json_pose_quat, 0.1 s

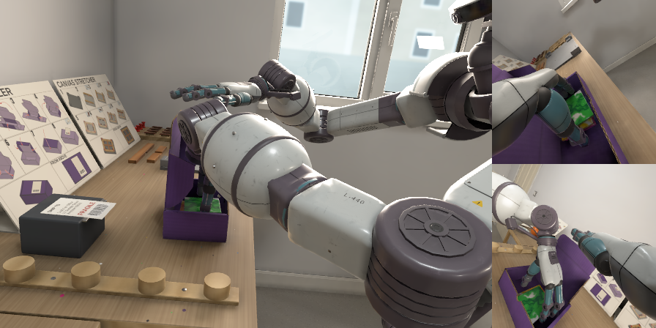R 737 -55 1046, 40 32 -86, 67 54 51, 35, tips 73 128 92, 38 178 119, 6 190 125. L 738 4 884, 5 -7 -100, -7 100 -7, 108, tips 22 6 153, 30 -123 155, 6 -122 154. Base. Camera 670 817 1227, -2 -96 -28, -99 0 10
{"right": {"position": [0.737, -0.055, 1.046], "rotation": [0.116, 0.417, 0.870, 0.237], "gripper": 0.035, "thumb": [0.073, 0.128, 0.092], "index": [0.038, 0.178, 0.119], "middle": [0.006, 0.190, 0.125]}, "left": {"position": [0.738, 0.004, 0.884], "rotation": [0.026, -0.034, 0.998, -0.035], "gripper": 0.108, "thumb": [0.022, 0.006, 0.153], "index": [0.030, -0.123, 0.155], "middle": [0.006, -0.122, 0.154]}, "base": [0.000, 0.000, 0.000]}

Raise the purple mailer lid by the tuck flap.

{"right": {"middle": [0.006, 0.190, 0.126]}, "left": {"position": [0.734, 0.008, 0.918], "rotation": [0.004, -0.029, 1.000, -0.003], "index": [0.030, -0.122, 0.155], "middle": [0.006, -0.123, 0.155]}}
